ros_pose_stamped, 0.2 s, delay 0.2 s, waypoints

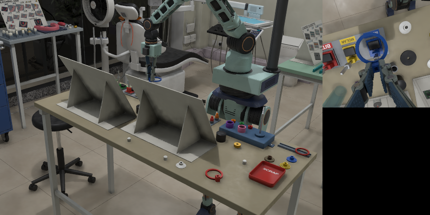R 272 -380 1011, 0 0 -100, 1 100 0, 14. Base. Camera 1665 850 1676, -70 -58 -41, -65 76 3
pose: {position: {x: 0.2719, y: -0.3795, z: 1.0109}, orientation: {x: 0.005, y: 1.000, z: 0.001, w: 0.000}}
gripper: {position: 0.0138}
base: {forward: 0.0000, left: 0.0000, turn_left: 0.000}

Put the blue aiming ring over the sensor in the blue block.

pose: {position: {x: 0.2719, y: -0.3795, z: 0.9859}, orientation: {x: 0.003, y: 1.000, z: 0.002, w: 0.001}}
gripper: {position: 0.0070}
base: {forward: 0.0001, left: 0.0001, turn_left: 0.000}
